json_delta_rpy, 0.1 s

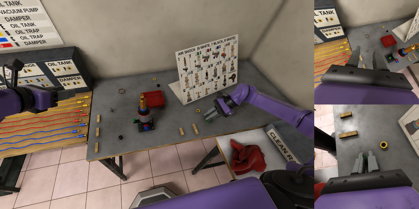R 450 -371 18, 2 62 -79, 100 -2 0, 15. L 517 228 289, 69 -39 -61, -50 -87 0, 39. Base. Camera 123 -16 652, 59 -13 -80, -22 -98 0

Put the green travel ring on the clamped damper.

{"right": {"grip": 0.00}}
